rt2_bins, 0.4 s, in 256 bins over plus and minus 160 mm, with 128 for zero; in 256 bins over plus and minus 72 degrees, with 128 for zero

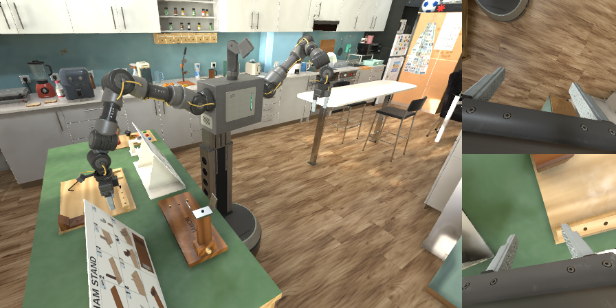R 172 -757 962, 0 1 -100, -98 21 0, 74. L 344 454 1190, 0 0 -100, 0 100 0, 110. Base. Camera 1117 -860 1638, -68 55 -48, 62 78 1

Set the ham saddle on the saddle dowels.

0 91 56 124 128 127 132 84 128 128 128 128 128 128 0 128 128 128
